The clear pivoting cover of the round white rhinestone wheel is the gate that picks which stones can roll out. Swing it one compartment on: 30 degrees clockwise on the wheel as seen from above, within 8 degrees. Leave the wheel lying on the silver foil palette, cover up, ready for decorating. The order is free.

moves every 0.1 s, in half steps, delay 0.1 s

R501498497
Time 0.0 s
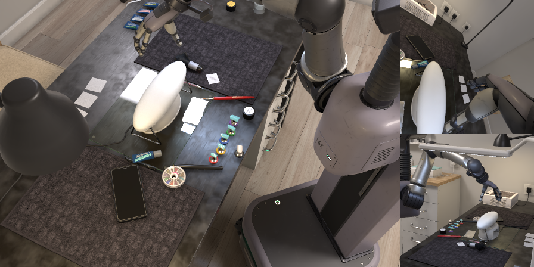C554 R476670441500600500406500466080t513490603i518589604m503590605r489590602e554613406

R503498497
Ri501500500r500491501
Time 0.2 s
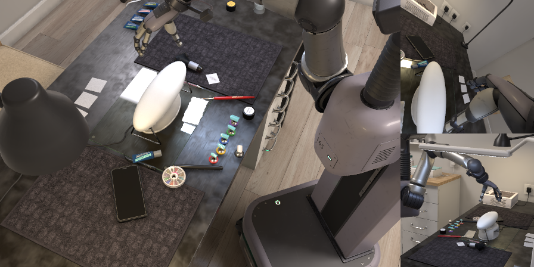C554 R476669441500600500406500466080t513490603i518589604m503590605r489590602e554613406

Rm501500500r500464495
Ri502500500m502500500r502447473
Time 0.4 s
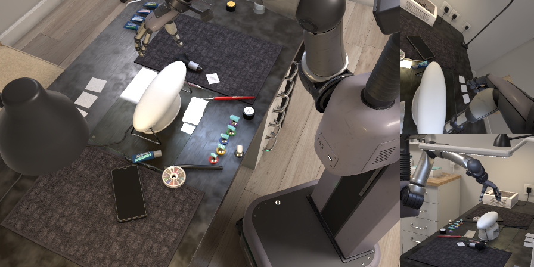C554 R476670441500600500406500466080t513490603i518589604m504590605r489575603e554613406

Rr502458456
Rr502482464
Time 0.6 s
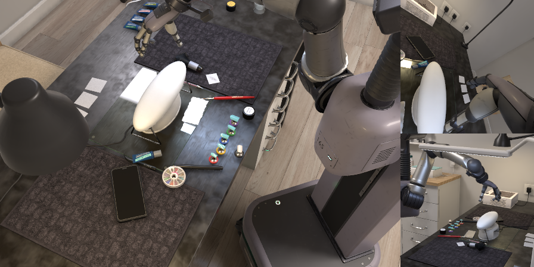C554 R476670441500600500406500466080t513490603i520589604m505590605r491536577e554613406

Rr501497482
Rr500499494
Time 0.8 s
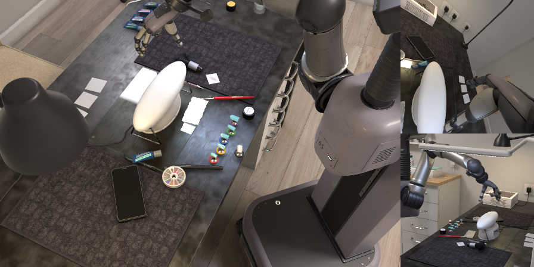C554 R476670441500600500406500466080t513489603i520589604m505590605r491534560e554613406

Rr500500496
R501500491500490500500r500500497
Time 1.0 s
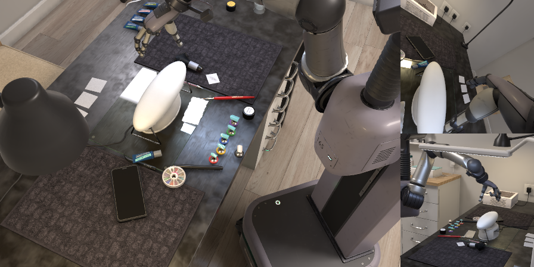C554 R476670441500600500406500466080t513489603i520589604m505590605r492533557e554613406

R503504480501474502500
R505508460501460502500r500500499
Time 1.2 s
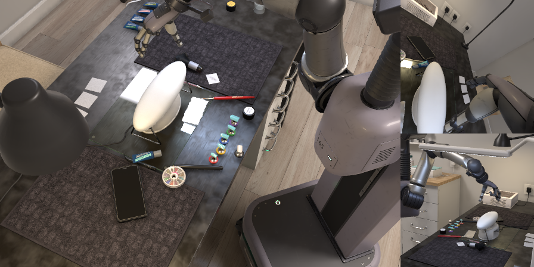C554 R476670439500600501409500460080t513489603i520589604m505590605r492534556e554613407

R509514443501452502500
R512518429501450502500e507496502
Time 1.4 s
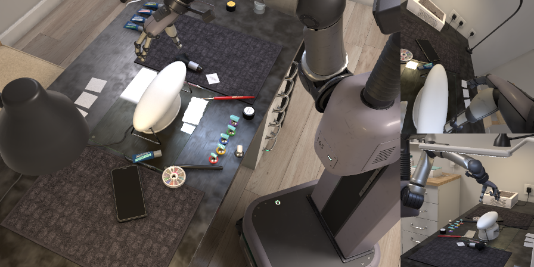C554 R477671435499600501415500448080t513489603i520589604m505590605r492534556e555612409

R516520422501450502500
R515520420501450502500
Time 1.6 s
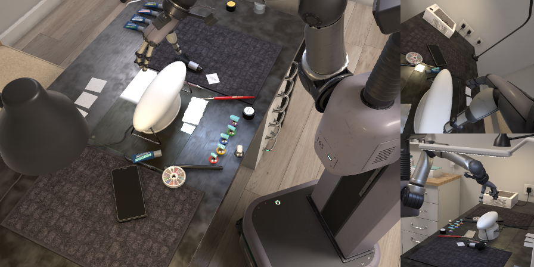C554 R478673429499600501423500436080t513489603i520589604m505590605r492534556e556612408

R515522420501450502500
R514524422501448502500
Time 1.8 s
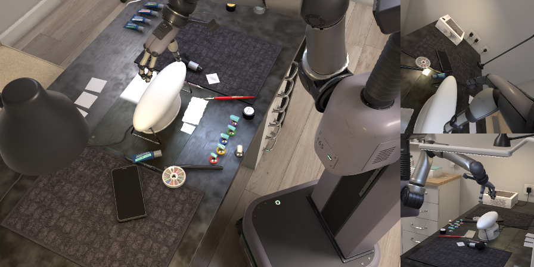C554 R479675422498600501432500426080t513489603i520589604m505590605r492534555e556612408

R514526422501448502500e496502499
R514526422500448500500e492504496
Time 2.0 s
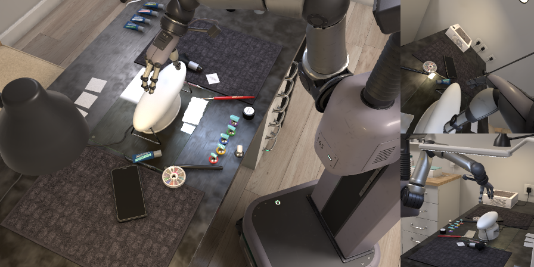C554 R480677416498600501444500417080t513489603i520589604m505590605r492534555e556612409

R514526422500450500500e489506493
R514528422498450501500e485506495
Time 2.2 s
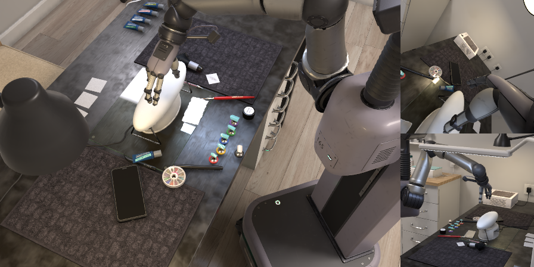C554 R481679412498600501453500412080t513489603i520589604m505590605r492534555e555612408

R515532424499450503500
R516534426499448503500
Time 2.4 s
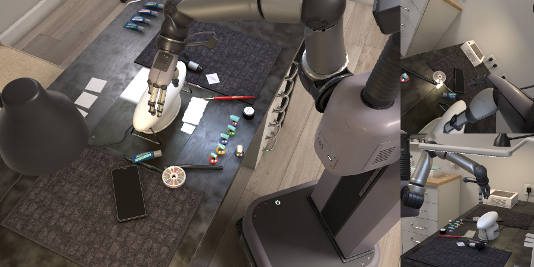C554 R482681406497600500466499406080t513489603i520589604m505590605r492534555e554613407

R514536427501448502500
R514538429501448502500
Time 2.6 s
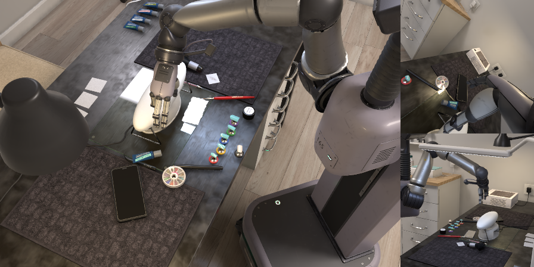C554 R483684400496600500480499402080t513489603i520589604m505590605r492534555e552613407

R512540429501450502500e472518487
R513542431501450502500e469520486
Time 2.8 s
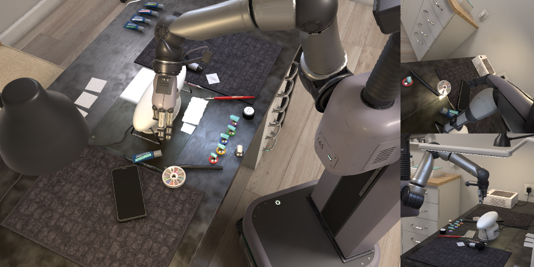C554 R484687394496600500494500400080t513489603i520589604m505590605r492534555e550615407

R514546433501450502500e466524483
R513552438501450502500
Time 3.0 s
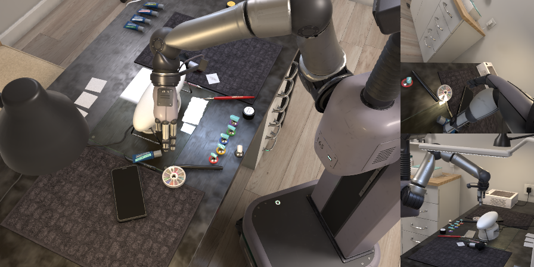C554 R484691389496600500508500400080t513489603i520589604m505590605r492534555e548616405

R511556443498450501500e456522501
R510552452498450501500e452522509
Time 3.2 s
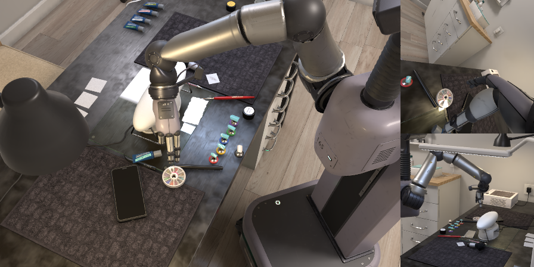C554 R485695384496600499522500402080t513489603i520589604m505590605r492534555e545618404

R508544463499450503500
R504532475501458502500
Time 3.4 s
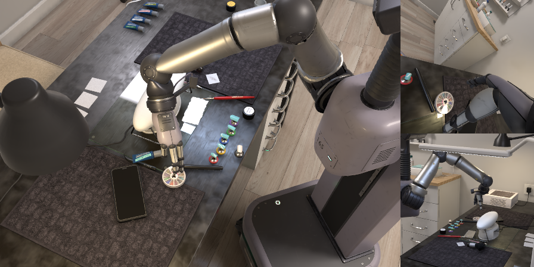C554 R486700381496600498535500406080t513489603i520589604m505590605r492534555e541620405

R503520484
R502512493
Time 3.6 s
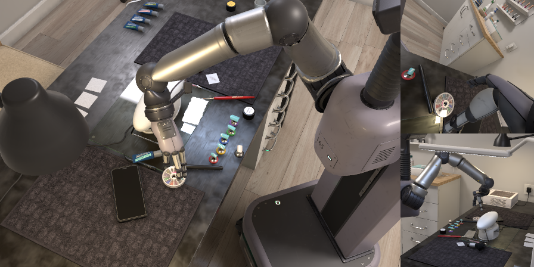C554 R486702379495600498544500410080t513489603i520589604m505590605r492534555e538622405

R503506497
hold
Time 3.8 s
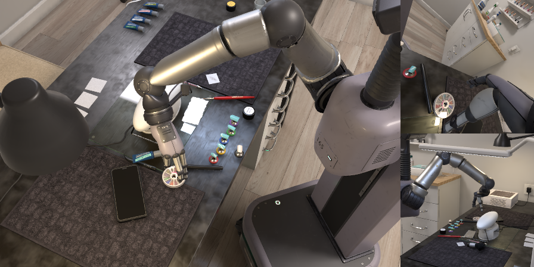C554 R486703379496600498546500411080t513489603i520589604m505590605r492534555e538622405

hold
hold
hold
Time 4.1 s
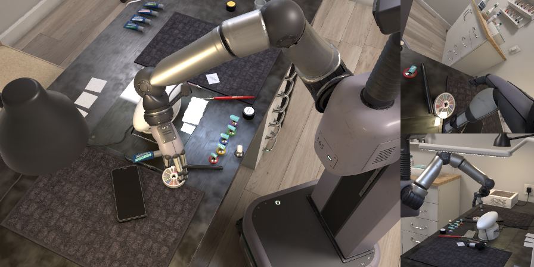C554 R486703379496600498545500411080t513489603i520589604m505590605r492534555e538622405

hold
R502496499
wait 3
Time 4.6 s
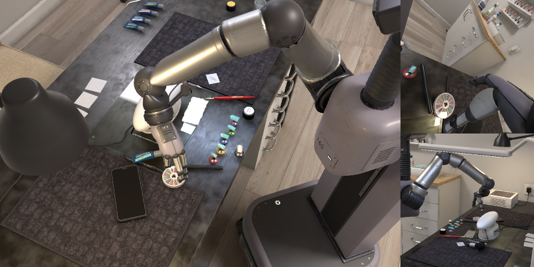C554 R486702379496600498545500411080t513489603i520589604m505590605r492534555e538622405

R501504497t500501500i500499500m500499500
R501532497t500505501i500493501m500495500
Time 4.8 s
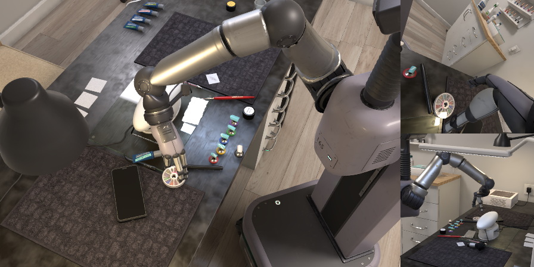C554 R486702379495600498545500411080t513490603i520588604m505589605r492534555e538622405

R501564497t500505501
R502584499t500506501m500495500
